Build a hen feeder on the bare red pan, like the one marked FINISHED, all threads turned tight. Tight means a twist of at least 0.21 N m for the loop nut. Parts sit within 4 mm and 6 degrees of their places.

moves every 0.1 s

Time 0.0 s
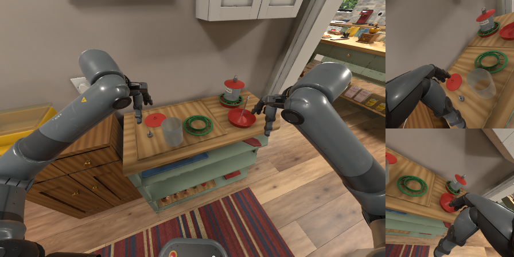C544 R564579341500600501504499600096t517487622i529606624m506607625r482607621e613587263 L452577355500600501497501400096t517513622i529394623m506393625r482393621e389576280 E502545

R500501500 L500501500
B500500497
B500500488
B500500475
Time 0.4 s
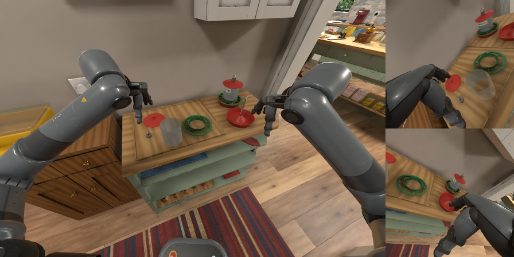C544 R564579342500600501504499600096t517487622i529606624m506607625r482607621e613587263 L452577355500600501497501400096t517513622i529394623m506393625r482393621e389576280 E502545

R502501499 B500500462
L502501500 B500500452
L502501500 B500500443
B500500435
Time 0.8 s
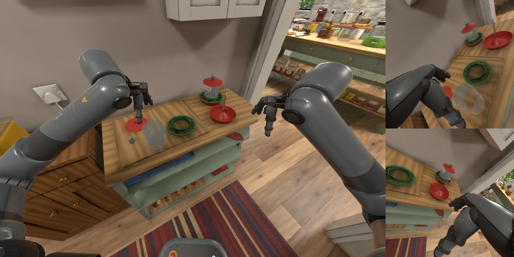C544 R564579341500600501504499600096t517487622i529606623m506607625r482607621e612587266 L452577355500600501497501400096t517513622i529394623m506393625r482393621e387576278 E502545

L501501500 B500500429
R501501499 B500500425
B500500422
B500500420
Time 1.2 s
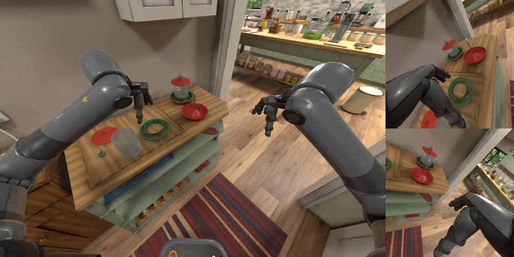C544 R564579341500600501504499600096t517487622i529606623m506607625r482607621e613587263 L452577355500600501497501400096t517513622i529394623m506393625r482393621e389576280 E502545

B500500421
B500500424
B500500430
B500500437
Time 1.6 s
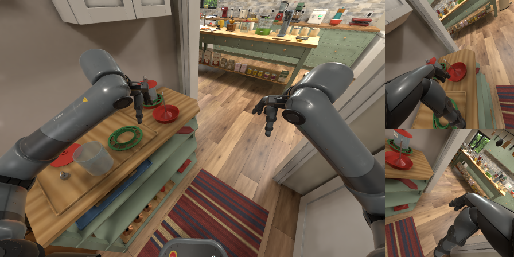C544 R564579341500600501504499600096t517487622i529606623m506607625r482607621e612587266 L452577355500600501497501400096t517513622i529394623m506393625r482393621e387576278 E502545

R499501500 B500500445
B500500455
B500500466
R499501500 L498501499 B500500477
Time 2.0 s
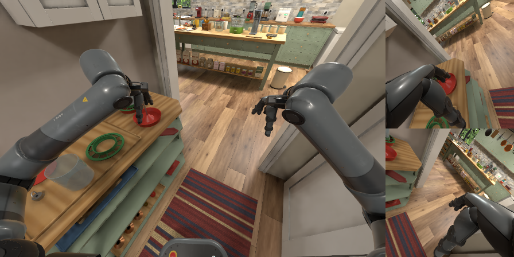C544 R564579341500600501504499600096t517487622i529606624m506607625r482607621e613587264 L452577355500600501497501400096t517513622i529394623m506393625r482393621e388576280 E502545

B500500489
R498501501 B505500498
L499501500 B515500501
B529500501
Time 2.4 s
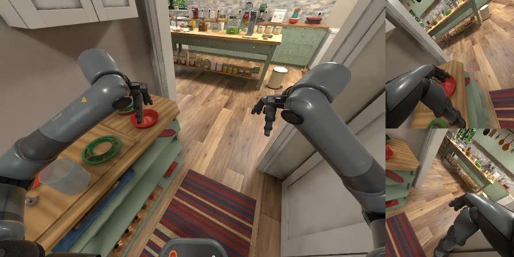C544 R564579342500600501504499600096t517487622i529606623m506607625r482607621e613587265 L452576355500600501497501400096t517513622i529394623m506393625r482393621e389576282 E502545

B542500501
B553500501
B559500500
B562500500
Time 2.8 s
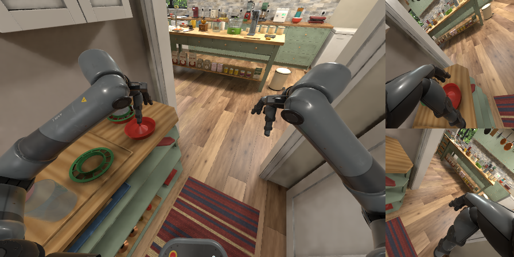C544 R564579342500600501504499600096t517487622i529606623m506607625r482607621e613587260 L452577355500600501497501400096t517513622i529394623m506393625r482393621e388576277 E502545

B561500500
B557500500
B549500500
B539500500
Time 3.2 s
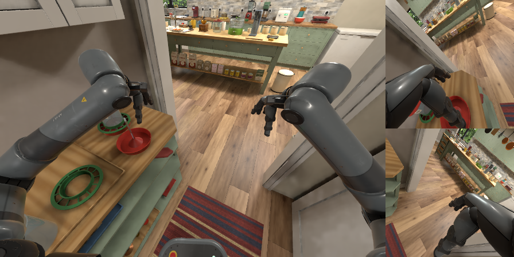C545 R564580341500600500504500600096t517487622i529606623m506607625r482607621e613587260 L452577354500600500497500400096t517513622i529394623m506393625r482393621e388576277 E502545

B526500500
B512500501
R500499496 B502500505
B499500515
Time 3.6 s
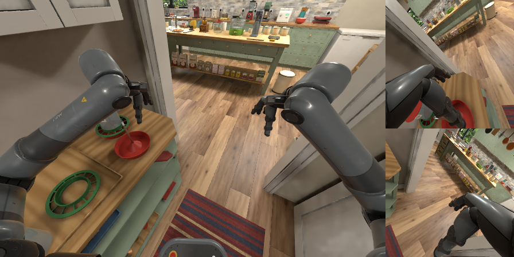C544 R564579341500600501504499600096t517487622i529606623m506607625r482607621e613587263 L452576355500600501497501400096t517513622i529394623m506393625r482393621e389576281 E502545

B499500529
R498502502 L498502501 B500500544
B500500555
B500500563
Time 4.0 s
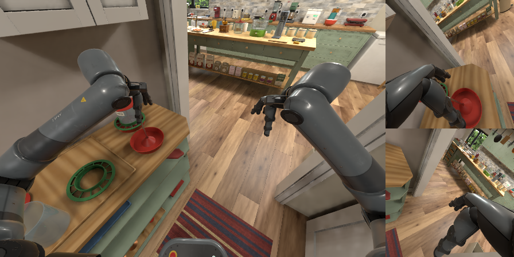C544 R563579342500600501504499600096t517487622i529606623m506607625r482607621e613587263 L451577354500600501497501400096t517513622i529394623m506393625r482393621e388576280 E502545

R499500499 L498501498 B500500569
B500500574
B500500577
B500500578
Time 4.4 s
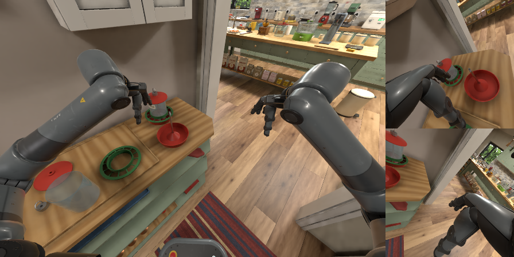C544 R563579342500600501504499600096t517487622i529606623m506607625r482607621e614587260 L451577354500600501497501400096t517513622i529394623m506393625r482393621e390576283 E502545

B500500576
B500500572
B500500565
B500500556
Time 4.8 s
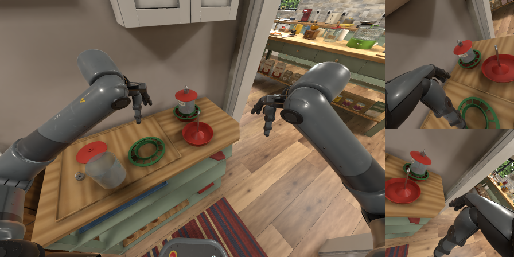C544 R563579342500600501504499600096t517487622i529606623m506607625r482607621e613587264 L451577354500600501497501400096t517513622i529394623m506393625r482393621e388576280 E502545

L501501500 B500500545
B500500534
L502500500 B500500521
R502501499 B500500509
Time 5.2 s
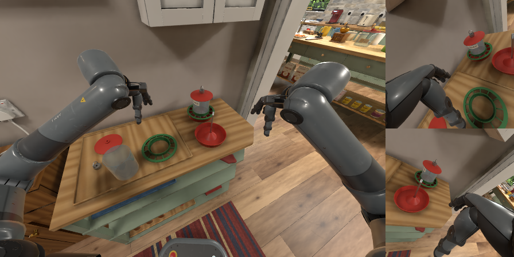C544 R563579342500600501504499600096t517487622i529606623m506607625r482607621e613587264 L452576354500600501497501400096t517513622i529394623m506393625r482393621e389576280 E502545

L502501501
hold
hold
hold
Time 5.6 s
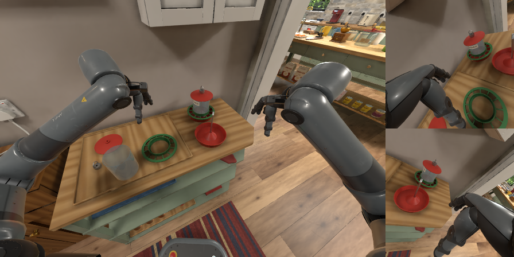C544 R564579341500600501504499600096t517487622i529606623m506607625r482607621e613587263 L452576355500600501497501400096t517513622i529394623m506393625r482393621e388576280 E502545

hold
E508502
E531506
E560512
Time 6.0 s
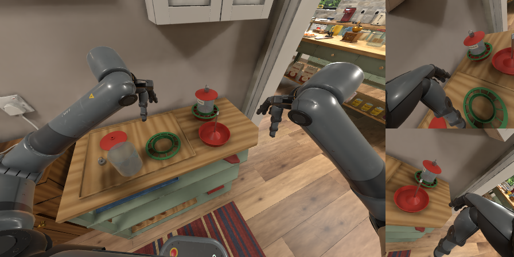C545 R571579337500600501510499599096t517487622i529606623m506607625r482607621e615587256 L460576358500600501490501401096t517513622i529394623m506393625r482393621e392575288 E506545

E580516
E580516
E558512
hold
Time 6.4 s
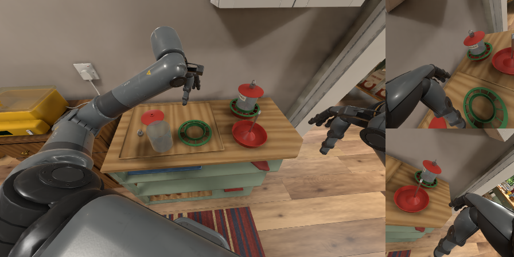C549 R600578311500600501540499592096t517487622i529606623m506607625r482607621e618586221 L501575365500600501460501408096t517513622i529394623m506393625r482393621e415574318 E523549

hold
hold
hold
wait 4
Lr501516502
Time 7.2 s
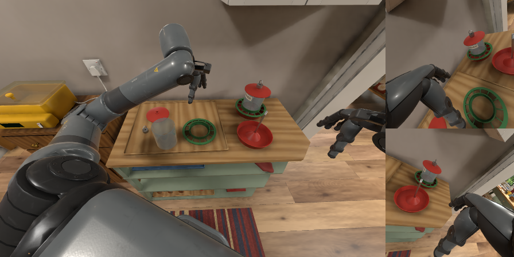C549 R602578309500600501542499591096t517487622i529606623m506607625r482607621e617586218 L504575365500600501458501409096t517513622i529394623m506393625r482393621e417574320 E525549

Lr504543493
Lr505561466
Lr503546449
Lr501521460
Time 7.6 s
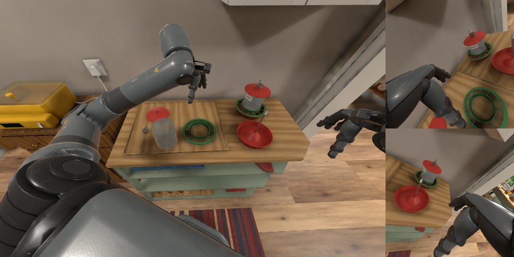C549 R602578309500600501542499591096t517487622i529606623m506607625r482607621e617586218 L504575365500600501458501409096t517513622i529394623m506393625r487457589e417574320 E525549

Lr500504482
Lr500501493
Lt500499501i500501501m500502500r500499495
R500501502501501501500 L499502498t500493502i499507501m500507500
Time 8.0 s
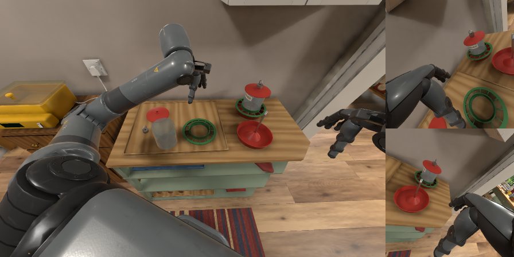C549 R602578309500600501542499591096t517487622i529606623m506607625r482607621e617586218 L504575365500600501458501409096t517513622i529395624m506393625r487460568e417574320 E525549

R500502505503501503500 L499503496t500489502i499511501m500512500
R500503507505502506500 L498506495500501500500i499514500m500512500
R500504509506504508500 L498508494t500489500i499512500m500512500
R500507509508505511500 L497511494500502500500t500490500i499512500m500512500
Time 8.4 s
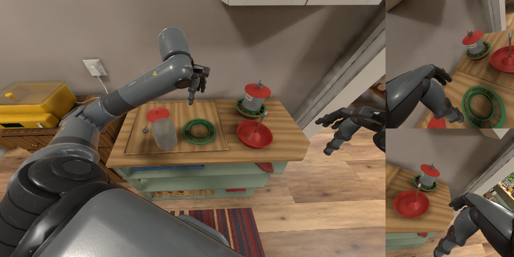C549 R602578311494600506545497589096t517487622i529606623m506607625r482607621e616589218 L503576363500600501457501410078t517502624i528409625m506406625r487460567e415575319 E525549

R501510508510505512500 L497514493500502500500t500490499i499513500m500512500
R501511506511505513500 L497517492500503500500t500489500i499512500m500512500
R501512505511505513500 L497519492500504500500t500489500i499512500m500512500
R501512504511506513500 L497522492500504500500t500489500i499507500m500512500
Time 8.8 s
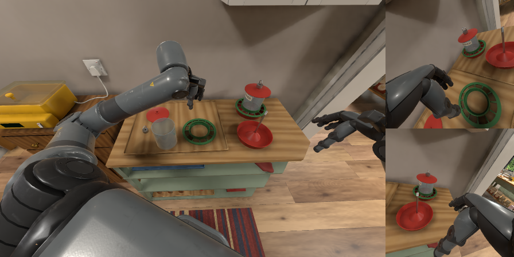C549 R602582316475594523553493585096t517487622i529606623m506607625r482607621e609598213 L502583359500600501453501412045t517487624i526426625m506424625r487460567e411578315 E525549

R501512503511506513500 L497525492500505500500t500490500i500505500m500505500
R500512503511506513500 L497526492499506500500t500491500i500504500m500505500
R501512502511506513500 L496526492499506500500t500495499i500505499m500504499r500500499
R501513502511506513500 L497525492500505500500t499500500i500501500m500501500r500501500
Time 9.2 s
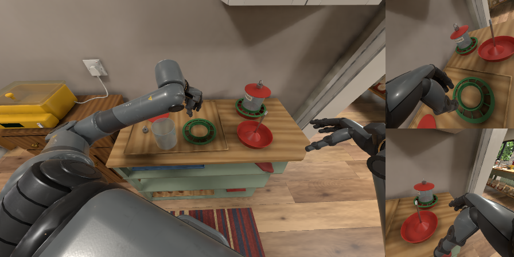C549 R601586318460582541561491578096t517487622i529606623m506607625r482607621e599608207 L501594356500600500446500416027t517476624i525433624m506432624r487460567e407582309 E525549

R501513501511505513500 L497524493500505500500t500499500i500501500m500501500r500501500
R501514501511505513500 L498523494500505500500t501489498i500505499m500505499r500500498
R500514502511506514500 L498522495500504500500t500499500i500499500m500501500r500499500
R500514502510506514500 L498520496500503500500t500501500m500499500
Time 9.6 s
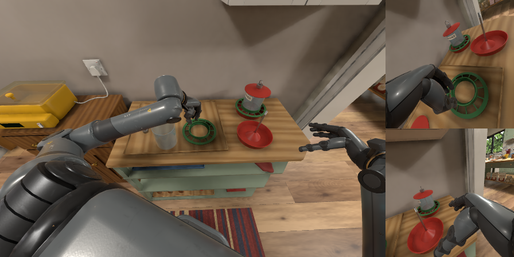C549 R602591319449565557569492572096t517487622i529606623m506607625r482607621e587616202 L500603354500600500440500420018t517470623i525436624m506435624r487460566e403584304 E525549

R500514501510506513500 L498519496500503500500i500497501r500500501
R500515501511506513500 L499517496500503500500
R500515501511505512500 L499514497
R500515501509505511500 L499513498500501500500
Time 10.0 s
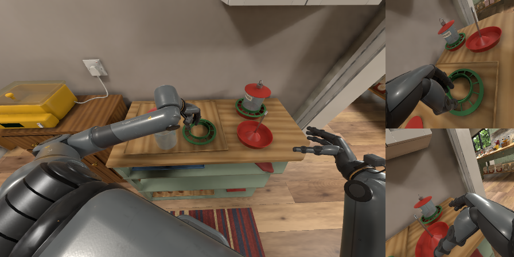C549 R602596320443544570576495565096t517487622i529606623m506607625r482607621e574621199 L499610352500600500437500422025t517474623i525432625m506433624r487460567e402586300 E525549

R500514501508504510500 L500512499500501500500
R500513501506503509500 L499510499
R500511501505503507500 L500508500500501500500
R499509501504502504500 L500506500
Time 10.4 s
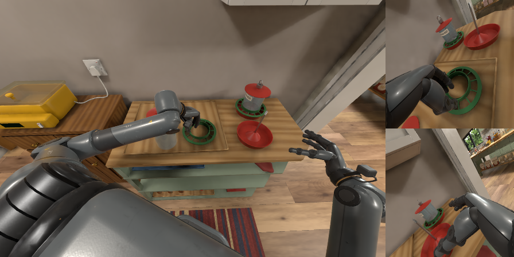C549 R601600321442529576580499560096t517487622i529606623m506607625r482607621e565622197 L499614352500600500436500423025t517474623i525432625m506433624r487460567e401587299 E525549

R499507501503501503500 L500504500
hold
hold
hold
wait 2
